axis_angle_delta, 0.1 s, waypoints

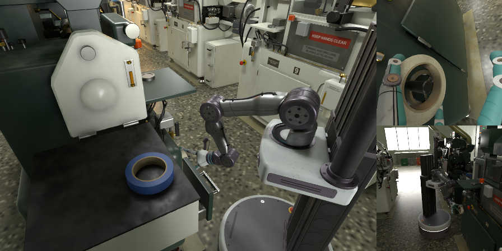R 463 -62 543, 89 -14 -43, -45 -18 -87, 119, tips 0 -70 123, 75 44 111, -60 35 122. Camera 148 678 1287, 32 -76 -57, -93 -38 -2

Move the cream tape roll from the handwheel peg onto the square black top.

position: -1.0 -1.3 0.4; rotation: -0.23 0.22 0.95 0.6; thumb: 0.0 1.5 0.5; index: 0.0 0.0 0.0; middle: 0.5 -0.3 0.3
